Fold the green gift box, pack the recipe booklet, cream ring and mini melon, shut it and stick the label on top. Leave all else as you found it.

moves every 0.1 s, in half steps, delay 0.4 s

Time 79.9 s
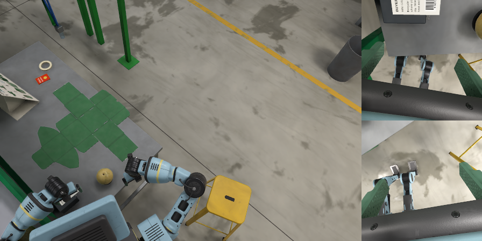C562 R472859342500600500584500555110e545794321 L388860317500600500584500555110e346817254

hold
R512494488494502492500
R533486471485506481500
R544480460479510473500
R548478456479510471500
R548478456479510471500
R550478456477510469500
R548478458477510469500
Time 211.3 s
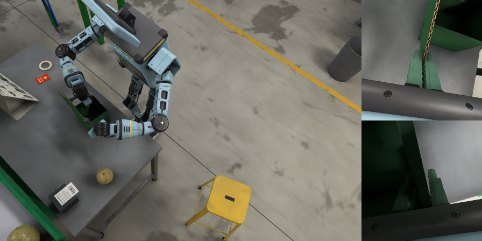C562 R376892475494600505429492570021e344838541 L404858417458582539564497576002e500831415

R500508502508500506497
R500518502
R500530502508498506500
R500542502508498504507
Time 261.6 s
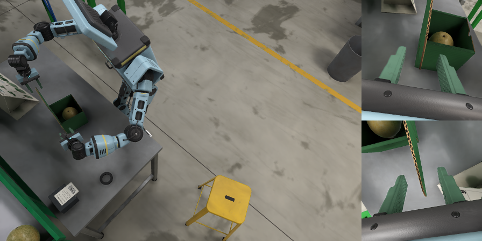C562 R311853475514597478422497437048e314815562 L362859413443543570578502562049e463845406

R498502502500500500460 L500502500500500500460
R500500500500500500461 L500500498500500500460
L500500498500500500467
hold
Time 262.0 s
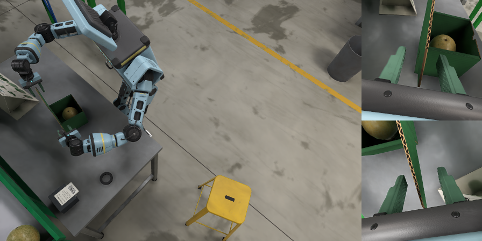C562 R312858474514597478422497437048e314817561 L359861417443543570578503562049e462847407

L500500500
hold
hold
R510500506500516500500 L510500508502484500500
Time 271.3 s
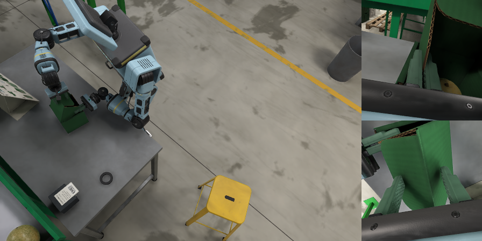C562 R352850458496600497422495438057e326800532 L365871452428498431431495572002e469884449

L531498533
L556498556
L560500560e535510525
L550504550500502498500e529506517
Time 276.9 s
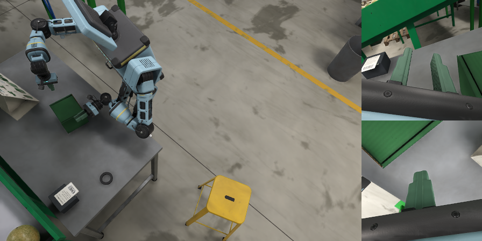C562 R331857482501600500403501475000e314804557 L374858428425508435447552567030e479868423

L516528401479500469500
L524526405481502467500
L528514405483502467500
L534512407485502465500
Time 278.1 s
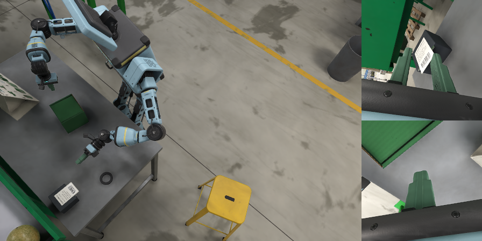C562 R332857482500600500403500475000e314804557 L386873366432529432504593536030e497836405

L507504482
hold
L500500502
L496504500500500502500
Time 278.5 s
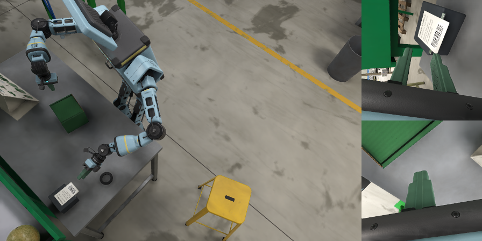C562 R332857482500600500403500475000e314804557 L392876344437545436530589533030e497827402

L482530501492500508500
L466558503483500515500
L462570503481498519500
L466562501481498519500
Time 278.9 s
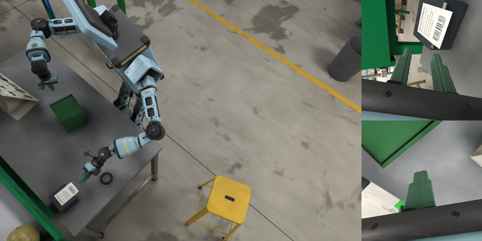C562 R332857482500600500403500475000e314804557 L393876342438547437533588533030e496827401

L474544497487500514500
R500500500 L482524493494500506500
L481508483
L475508477
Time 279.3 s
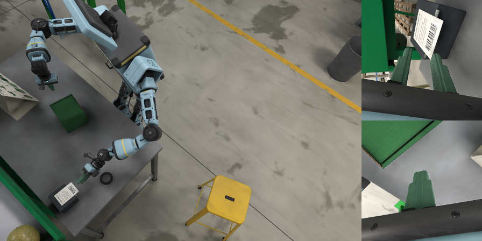C562 R332857482500600500403500475000e314804557 L388884342435537434526593526030e491839404

L479502479
hold
hold
L502500500500500500470
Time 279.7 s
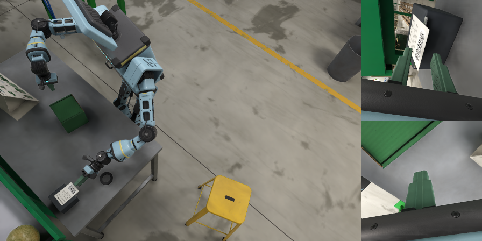C562 R332857482500600500403500475000e314804557 L383892341432527431518596519030e484849408

hold
L500500500
hold
hold
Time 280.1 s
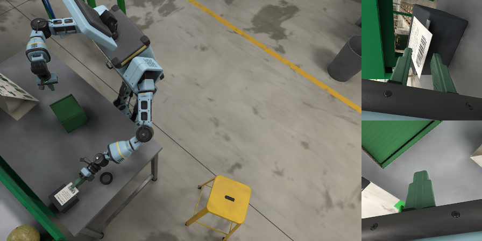C562 R332857482500600500403500475000e314804557 L380893338432526431518596519030e481850409

hold
hold
L496496498
L492484494
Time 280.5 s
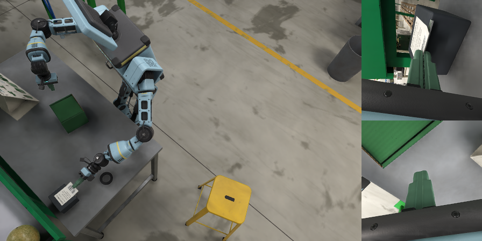C562 R332857482500600500403500475000e315804557 L380892337432526431518597518000e481850409

L488468488
L487458485
L485452485e493464480
L485444485e493460480
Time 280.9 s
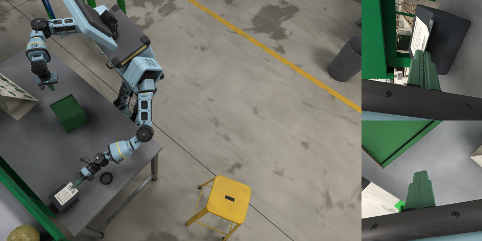C562 R332857482500600500403500475000e314804557 L380892338432525431518597518000e481850408

L485432483e497456480
L487428485e499456482
L494456492500500500500e500472488
Le500488496
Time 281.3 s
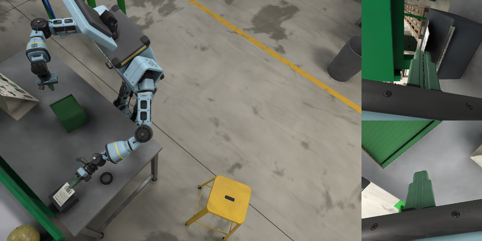C562 R332857482500600500403500475000e314804557 L377885335432526431518596519000e479844405

hold
L500500500
L498500508
R500500504500502500500 L490490544500500502500
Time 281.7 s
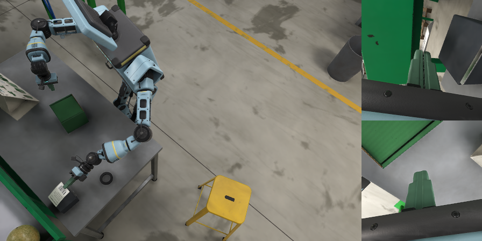C562 R332857482500600500403500475000e314804557 L374870332433526431518596519000e479836401

R502500508 L485482583500502504500
R502500508 L482478603
L482480605500502502500
L482480605500502502500
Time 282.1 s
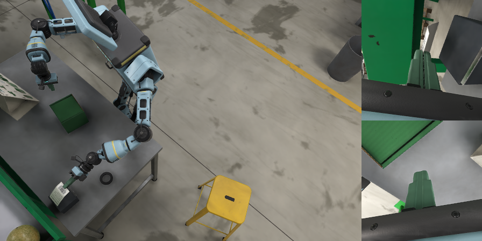C562 R332857482500600500403500475000e314804557 L374870332432526431518596519000e479836401

L482482603500502502500e498504500
L480482605500502502500
L482482605500504502500
L482482605
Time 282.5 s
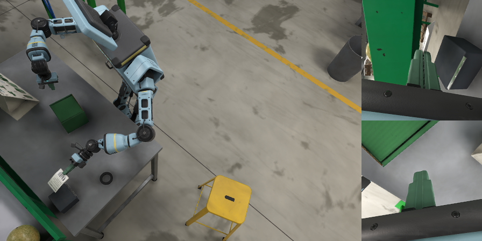C562 R332857483500600500403500475000e314804558 L371866353431525432517597519000e483837402

L482482605500502502500
L482484605500502502500e464520509
L482484603500504500500
L482480605
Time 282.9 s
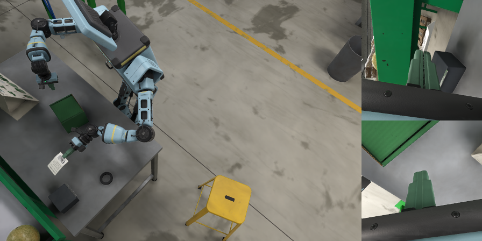C562 R332857483500600500403500475000e314804558 L367862375430524433516597518000e482839402

L482482605500504500500
L480478605
L480478603500502500500e427526523
L480482605500504498500
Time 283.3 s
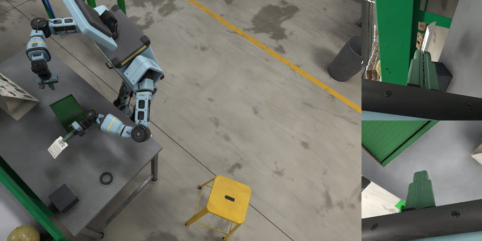C562 R332857483500600500403500475000e314804558 L364858398428523435515597518000e474843404

L482484605
L482488607500504498500
L482496607500504498500e420524553
L484504607e422522559
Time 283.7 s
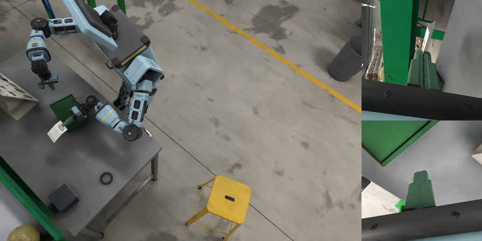C562 R332857483500600500403500475000e314804558 L360854421427523436516597518000e461850409

L484510607500502498500
L486516608500504496500
L486518600498504496500e457540582
L492512560e482534559
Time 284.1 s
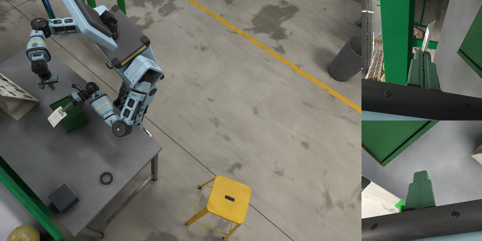C562 R332857483500600500403500475000e314804558 L356851444425525438518597517000e444856419

L497506522
L500500500
hold
hold
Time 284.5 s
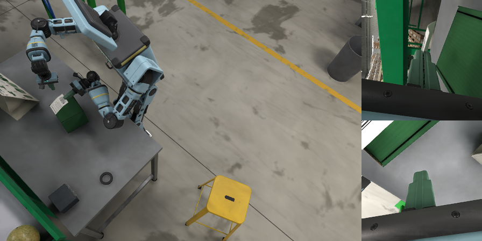C562 R332857483500600500403500475000e314804558 L353854466424526440520597516000e430862435

L500500500
R500500494500508500500 L498508500e506510504
R503502484500524500500 L492522500e515524517
R505502476500534500500 L492532502e519528519
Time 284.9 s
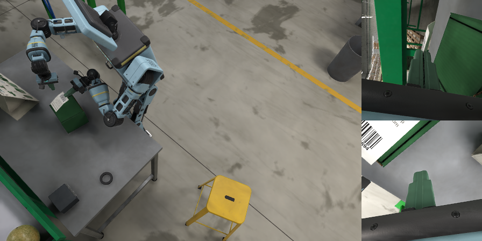C562 R332857483500600500403500475000e314804558 L353855469424526440520597516000e430864438

R503502474500536500500 L498534504
R503504474500536500500e507494476 L506536506
R503504474500538502500 L510534506
R505502474498538502500 L510534508
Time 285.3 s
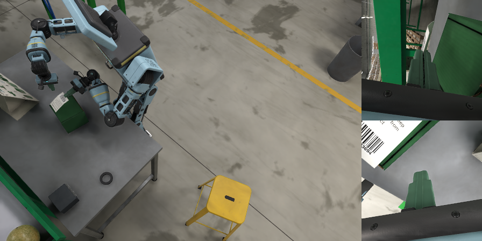C562 R332857482500600500401500483000e314804557 L352857469424526440520597516000e431866439

R503502474498536500500 L510534508
R503502474500536500500 L508534506
R503504474500536500500 L506536506
R505504474500536500500 L506528504
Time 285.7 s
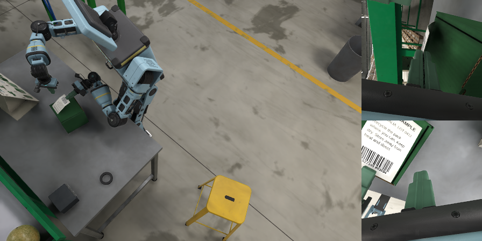C562 R333858477500600500400500507000e316803551 L352863470424526440520597516000e435870441

R505504476500536500500
R505502474500536500500
R505504474500536500500 L500500500
R507510472500536502500e513498474
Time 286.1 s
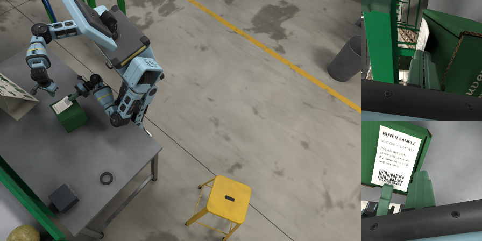C562 R334858471500600500406500534000e318804546 L354870472424526440520597516000e438873442

R509516470498536502500e515500473
R515530465498530500500
R523552463500520500500
R523554469500510500500
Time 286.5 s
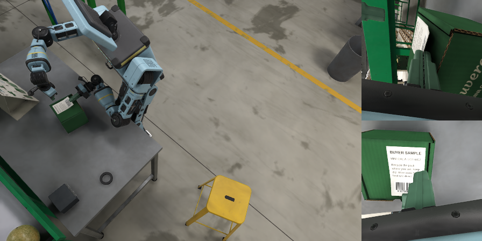C562 R335859465500600500421500561000e320805541 L354873472424526440520597516000e439873443

R513528484
hold
hold
hold
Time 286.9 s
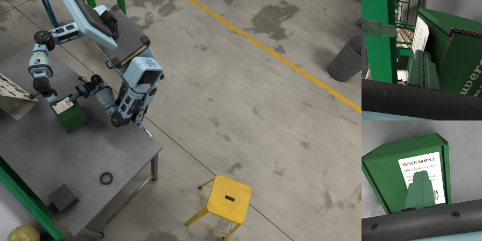C562 R337864459500600500435500576000e324808533 L354873472424526440520597516000e439873443

R500516500
R500530500
R500538500
R498534500
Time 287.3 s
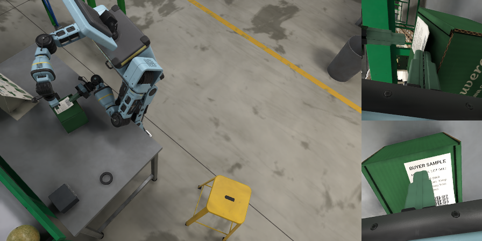C562 R340870456500600500437500578000e326810532 L354873472424526440520597516000e439873443

R500522500
hold
R500516500502500500500
hold
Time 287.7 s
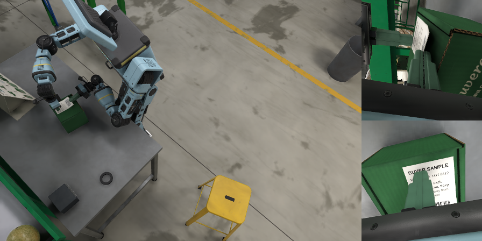C562 R340875456500600500437500578000e326813531 L354873472424526440520597516000e439873443

L500500500502500500514
R500510500
R500506500 L506498504
R500504500 L533496527500500498500e521526529
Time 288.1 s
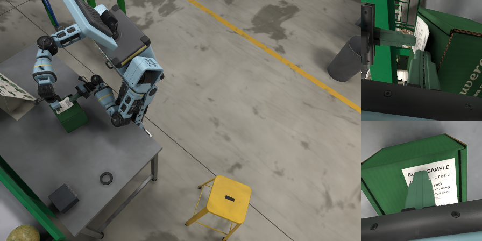C562 R340875456499600499437500578000e326813531 L354873472424526440520597516000e439873442

L558490548e542548558
L552488542e540542554
L529494521e527524533
L512502508498500502500e521514519
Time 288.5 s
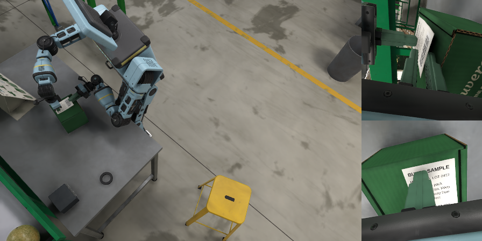C562 R340875456499600500437500578000e326813531 L354873472424525440519597517013e439873443

L506512504e520510513
L502534500494500506500
L498552498492500510500
L496546496494500508500
